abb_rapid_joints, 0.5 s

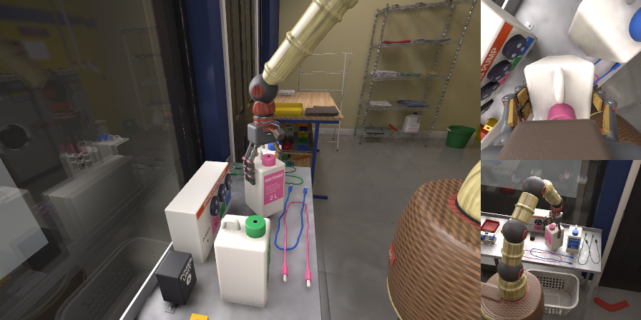R joints 6 18 28 93 0 41 30, 598 -55 161, 0 0 -100, -58 -81 0, 97. Torso joints 293. Camera 383 574 539, 39 -81 -44, -91 -41 -5
MoveAbsJ [5.5,17.8,27.8,92.8,-0.2,41.4,30.1], vmax, fine, tool0;
g_MoveTo 97.2;
Set_torso [293.0];

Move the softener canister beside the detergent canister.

MoveAbsJ [6.7,16.9,27.8,93.2,-0.5,41.8,50.4], vmax, fine, tool0;
g_MoveTo 87.8;
